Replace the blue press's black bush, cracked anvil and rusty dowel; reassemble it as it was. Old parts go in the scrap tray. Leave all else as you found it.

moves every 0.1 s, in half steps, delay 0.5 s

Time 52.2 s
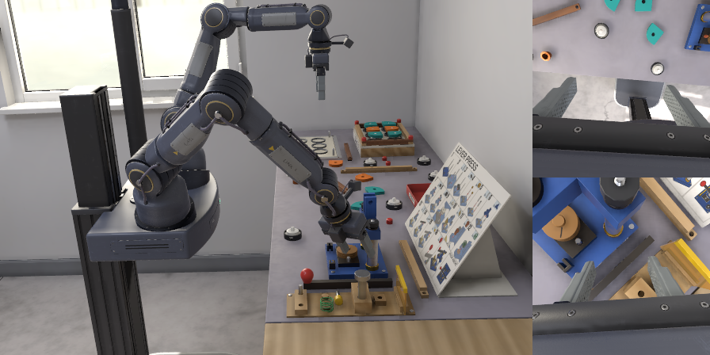C520 R550673575541587527573486434065e478564542 L537597688500600500498500400110e461539706

R463494552519530484500
R468496549518528486500
R480500540515524486500
R497508530512518491500
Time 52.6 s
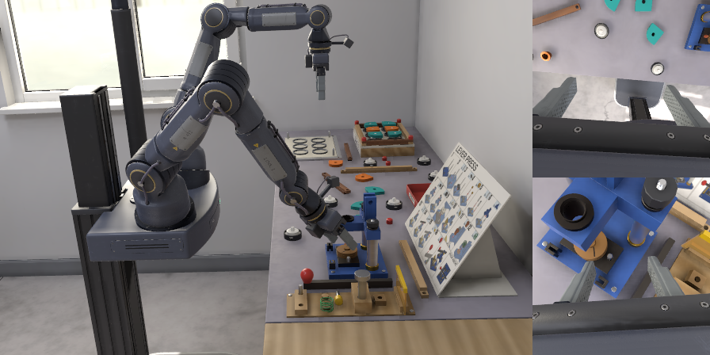C520 R543672587556578527555489417065e476559546 L537597688500600500498500400110e461539706

R514514518508512493500
R528518509504506495500
R533522502502504497500
R524514501
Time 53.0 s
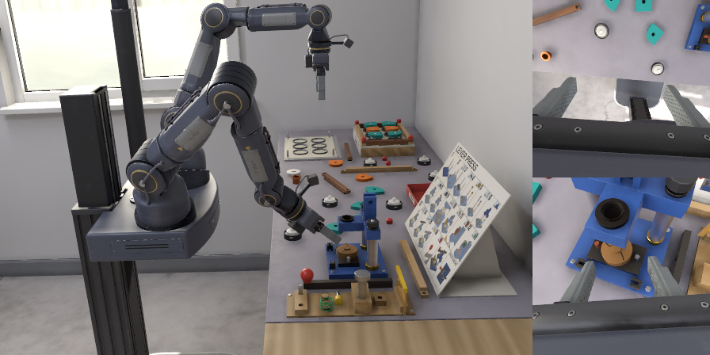C520 R536671597569568524536497407065e480561549 L537597688500600500498500400110e461539706

hold
hold
hold
hold
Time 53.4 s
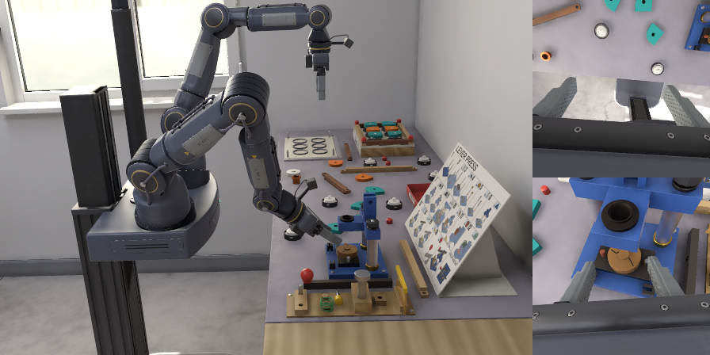C520 R539675600573564522529500404065e487567551 L537597688500600500498500400110e461539706

R508512503
R518524506
R522530507499500502500e522534501
R521526506e519530502
